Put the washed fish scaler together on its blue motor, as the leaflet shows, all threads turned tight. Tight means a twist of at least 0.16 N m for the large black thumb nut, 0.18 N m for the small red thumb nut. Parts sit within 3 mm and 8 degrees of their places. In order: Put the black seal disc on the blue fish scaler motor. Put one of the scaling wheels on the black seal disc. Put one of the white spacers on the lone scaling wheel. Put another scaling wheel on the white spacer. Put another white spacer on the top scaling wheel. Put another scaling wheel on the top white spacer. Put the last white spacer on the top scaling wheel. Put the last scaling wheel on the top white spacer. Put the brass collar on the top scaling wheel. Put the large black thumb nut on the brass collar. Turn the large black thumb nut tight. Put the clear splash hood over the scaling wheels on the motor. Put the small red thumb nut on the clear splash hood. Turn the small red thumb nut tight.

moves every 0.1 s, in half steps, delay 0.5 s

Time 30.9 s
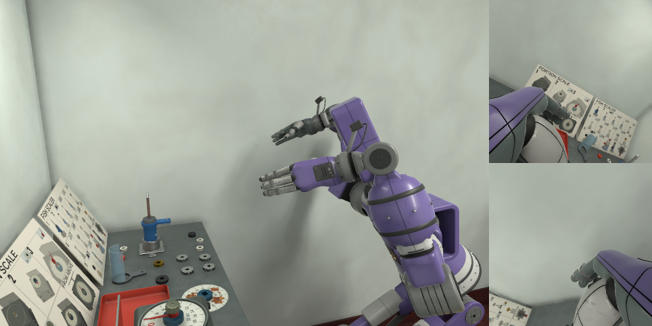C514 R533560589415541467472517594096t515488623i521606624m504606625r487607622e613562642 L523561455453540579585497552096t515512623i521394624m504394625r487393622e594610413

hold
Rm500498500
Ri498500500m500481499r500489501
Ri496500500m500456485r500458494
Ri495500500m502446462r502437467
Rm502461457r503451448
Ri498500500m502484470r502480459
Rr501497481
Rm500499494r500499493
Rm500500496r500500495
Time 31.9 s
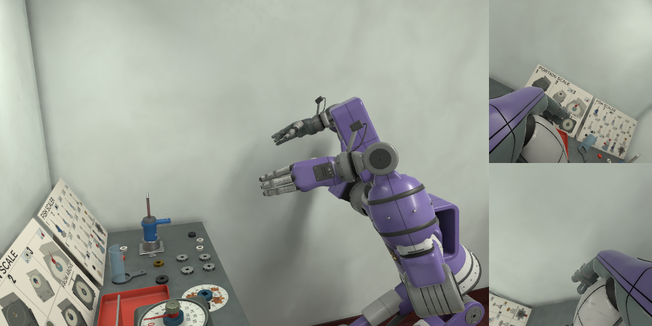C514 R533560589415541467472517594080t515488623i517606624m504560608r488560612e613562642 L523561455453540579585497552096t515512623i521394624m504394625r487393622e594610413

R500498500 L500498500
R502490501e505490498 L502490501e502490501
R502480501e510478498 L502480501e504480500
R502472501e511468496 L503470499e506470501
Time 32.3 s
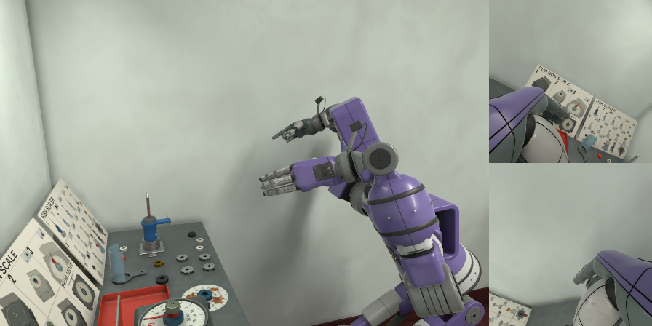C514 R533560589415541467472517594072t515488623i515605624m506544578r490540571e613562642 L523561455453540579585497552096t515512623i521394624m504394625r487393622e594610413

R502464501e511462496 L501464498e506464501
R503456499e512456494 L500456500e503456504
R501450498e512454493 L502448501e497452505
R500454500499500502500e510456494 L502452501499500502500e497456505
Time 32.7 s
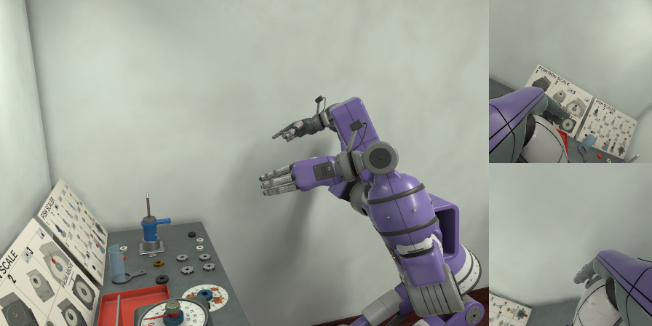C514 R533557589415541467472517594072t515488623i515606624m506544575r490540567e614560641 L523559456453540579585497552096t515512623i521394624m504394625r487393622e594608413

R500456500e510458498 L500458500e501460503
R500460500e508458497 L500460500e504460502
R500462500e508458497 L500460500e504460502
R502460501e508458497 L500460500e504460502
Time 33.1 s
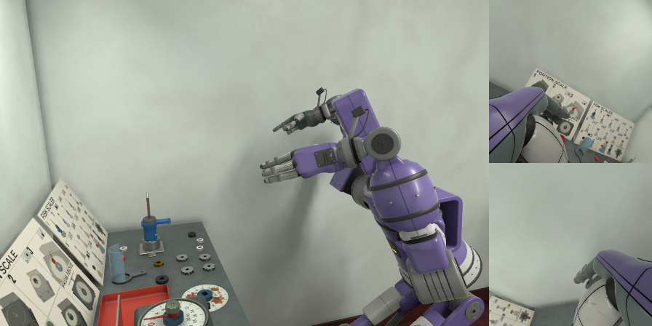C514 R534548589415541467472517594072t515488623i515606624m506544575r490540567e616551640 L523549455454540579586497552096t515512623i521394624m504394625r487393622e595598414

R502456501e508456497 L500456500e503458504
R500458500e508456497 L500458500e504458502
R500460500e508456497 L500460500e506458501
R500458500e508456497 L500458500e505458503
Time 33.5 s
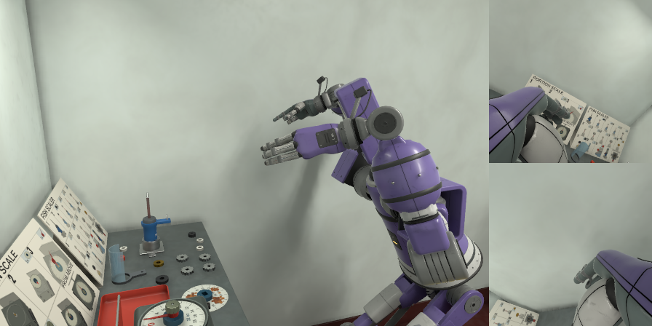C514 R534540589415540467472517594072t515488623i515606624m506544575r490540567e618541639 L524541455453540579586498552096t515512623i521394624m504394625r487393622e595590415

R502456501e508456497 L502456501e505458503
R502460501e510456498 L502460501e505460503
R502456501e510454498 L503456499e505456503
R500458500e510454498 L501456498e508456502
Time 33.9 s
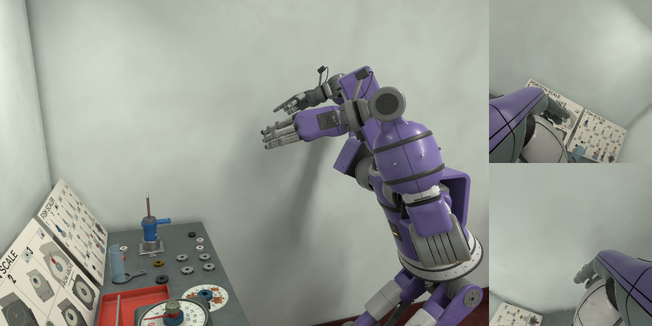C514 R534531589415540467472517594072t515488623i515606624m506544575r490540567e620532639 L524532456453540579586498552096t515512623i521394624m504394625r487393622e596580415

R502460501501500503500e510454498 L500458500499500502500e510458503
R503460499e512452499 L502460501e510458503
R503456499e512448497 L502456501e512454503
R502454501e513446495 L502454501e512452503
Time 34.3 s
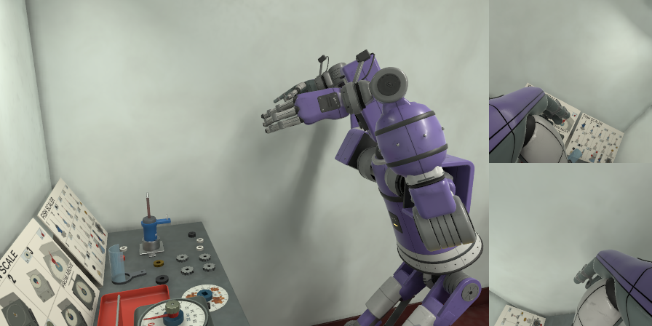C514 R534521589415540467472517594072t515488623i515606624m506544575r490540567e622522638 L524522456453540579586498552096t515512623i521394624m504394625r487393622e597571416

R502456501e515446496 L502456501e513454504
R502458501e515444496 L502458501e513454504
R500460500e516444494 L500460500e515454505
R500460500e516444494 L500458500e517454506
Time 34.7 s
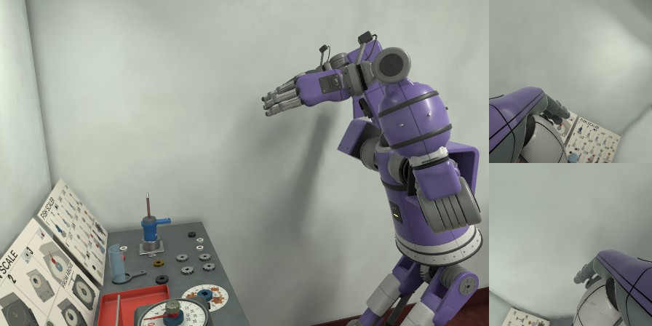C514 R535511589414539467472517594072t515488623i515606624m506544575r490540567e624512637 L524512456453539579586499552096t515512623i521394624m504394625r487393622e599561416

R500462500e516444494 L500462500e517456506
R498466499e515442492 L498466499e519458507
R496476500499500497500e513442491 L494478499e521464508
R494484499e511452492 L492486498501498498500e519472507
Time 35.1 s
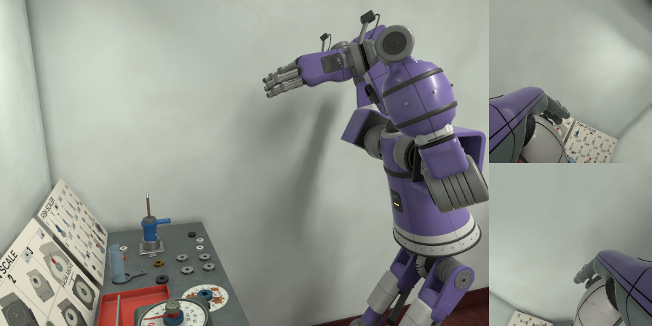C514 R535503589414539467472517594072t515488623i515606624m506544575r490540567e627500636 L525504456453539579586499552096t515512623i521394624m504394625r487393622e602551417

R492494498e503470493 L492498498e511484505
R492502498501500498500 L492508498500500496500
hold
R502496501
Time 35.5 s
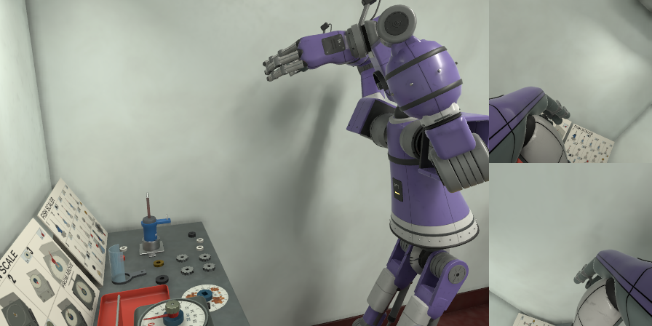C514 R535495589414540467472517594072t515488623i515606624m506544575r490540567e631487635 L524496456453539579586499551096t515512623i521394624m504394625r487393622e605542419

hold
hold
B502500502
B511501511
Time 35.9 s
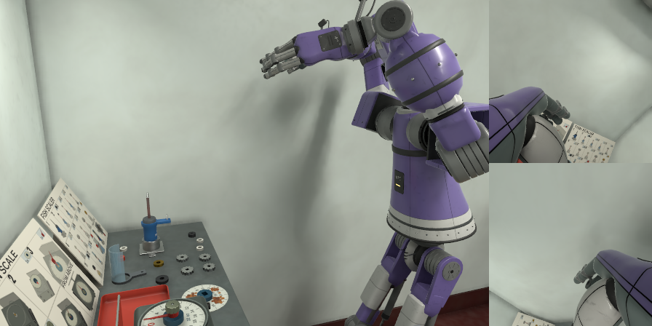C514 R533495589415542467472517595072t515488623i515606624m506544575r490540567e630483633 L522497455454540579586496552096t515512623i521394624m504394625r487393622e606540420

L498498499 B525502525
B540503538
B551505549
B558506556
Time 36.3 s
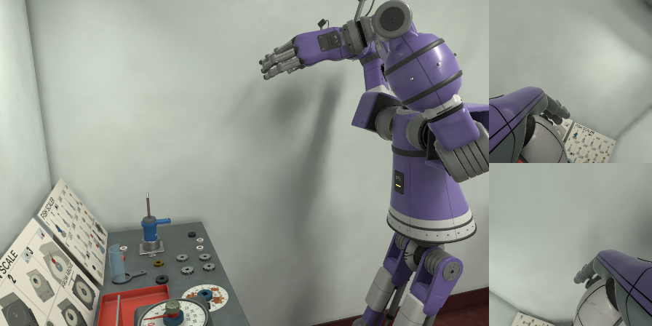C514 R533494589415541467472517594072t515488623i515606624m506544575r490540567e630483633 L523496455454540579585496552096t515512623i521394624m504394625r487393622e606540420

B559506557
B558506557
B552506551
B542504541
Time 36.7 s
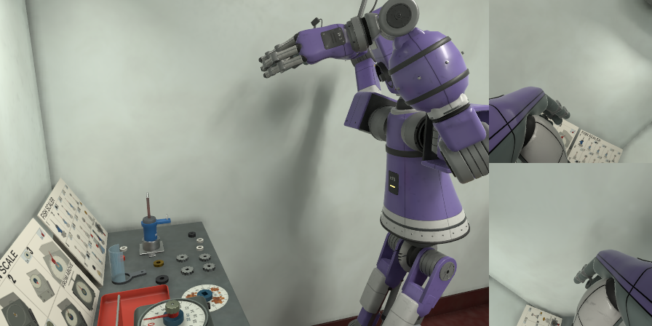C514 R518494577418541460464517592072t515488623i515606624m506544575r490540567e606483628 L519496443447540575581497559096t515512623i521394624m504394625r487393622e604540413

B528502528
L510494507499500502500 B513501514
hold
hold
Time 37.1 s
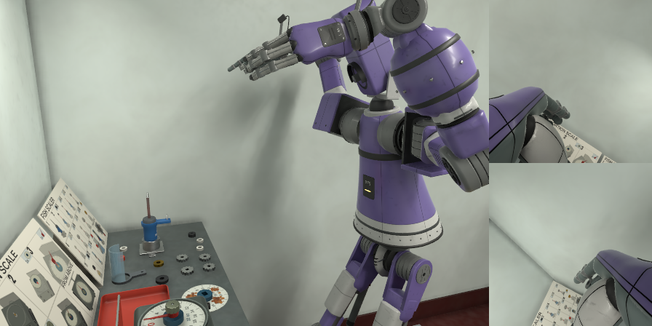C514 R485494545427541446448517584072t515488623i515606624m506544575r490540567e568483614 L511496414434540564568496573096t515512623i521394624m504394625r487393622e602540402

hold
hold
L494504495
hold
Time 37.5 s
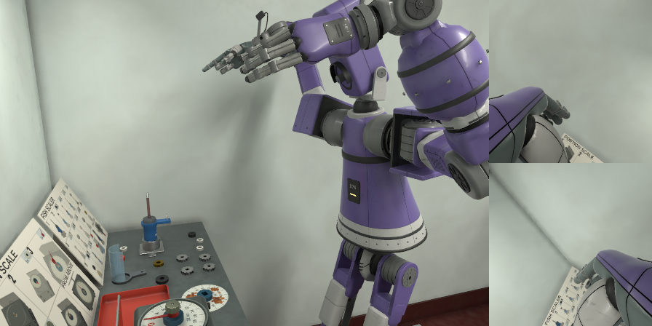C514 R477495534430541442444517581072t515488623i515606624m506544575r490540567e557483608 L510496405431540560565496576096t515512623i521394624m504394625r487393622e601540398

hold
hold
hold
R478498500485508495500t500502500i500499500e470504499
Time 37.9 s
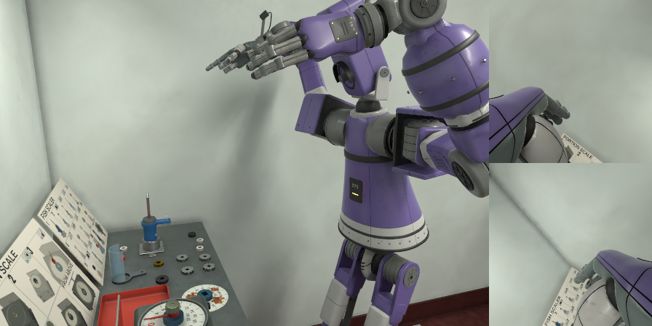C514 R478494535430541442444517581072t515488623i515606624m506544575r490540567e557483609 L511496406431540560565497576096t515512623i521394624m504394625r487393622e602540399

R456494503470518488500t500507502i500493502e439512497
R433500510456526481500t500512501i500488501e429512490
R421510513446532478500t500513500i500485497e439508484
R417520515442534477500t500511496i500488494
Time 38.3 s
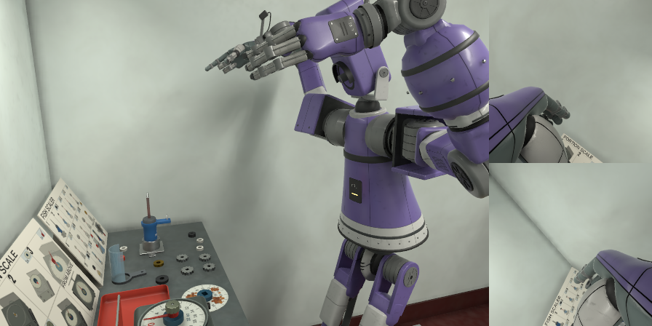C514 R479494535429541442444517581072t515488623i515606624m506544575r490540567e557483609 L511496406431540560565497576096t515512623i521394624m504394625r487393622e602540399

R416536517442534474500t500509491i500489486
R421548522442534477500t500511485i499496493
R422560524443534475500t500507489i500497493
R424574528444534473500t500503495i500499499
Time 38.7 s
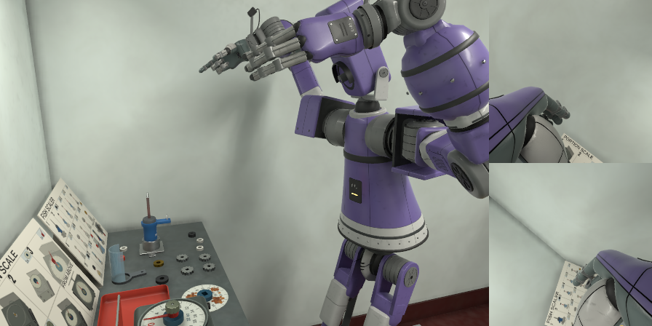C514 R468494537425535443458542580057t515498625i515595625m506544575r490540567e544485607 L511496405431540560565497576096t515512623i521394624m504394625r487393622e602540399

R430582530446534474500t500502501i501495497m500500499r500500499
R436594531444536473500t500501498i500499497m500499500
R444604533444536473500t500502499i500498500m500500499
R450614534445536471500t500506498i500496500m500500497r500500497
